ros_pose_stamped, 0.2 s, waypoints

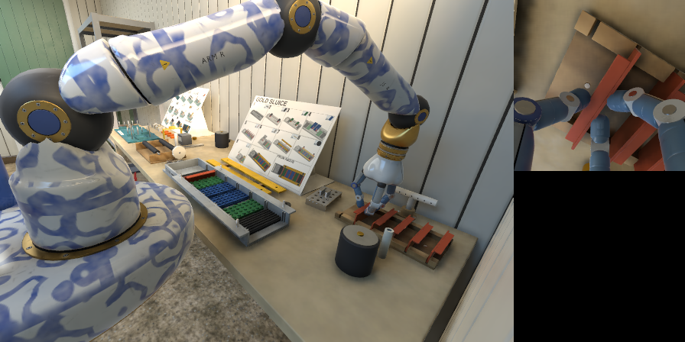R 633 -174 39, 0 13 -99, 0 -99 -13, 18, tips 0 -18 146, 13 9 145, -14 9 145. Base. Camera 60 -398 348, 59 71 -38, 78 -63 4
pose: {position: {x: 0.6326, y: -0.1743, z: 0.0390}, orientation: {x: -0.998, y: -0.001, z: -0.002, w: 0.063}}
gripper: {position: 0.0176}
thumb: {thumb_x: 0.0000, thumb_y: -0.0178, thumb_z: 0.1461}
index: {index_x: 0.0132, index_y: 0.0088, index_z: 0.1452}
middle: {middle_x: -0.0141, middle_y: 0.0090, middle_z: 0.1450}
base: {forward: 0.0000, left: 0.0000, turn_left: 0.000}

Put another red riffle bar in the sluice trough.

pose: {position: {x: 0.6321, y: -0.1747, z: 0.0546}, orientation: {x: -0.998, y: -0.008, z: -0.003, w: 0.065}}
gripper: {position: 0.0025}
thumb: {thumb_x: 0.0000, thumb_y: -0.0115, thumb_z: 0.1435}
index: {index_x: 0.0112, index_y: 0.0038, index_z: 0.1438}
middle: {middle_x: -0.0119, middle_y: 0.0040, middle_z: 0.1437}
base: {forward: 0.0002, left: -0.0006, turn_left: 0.000}
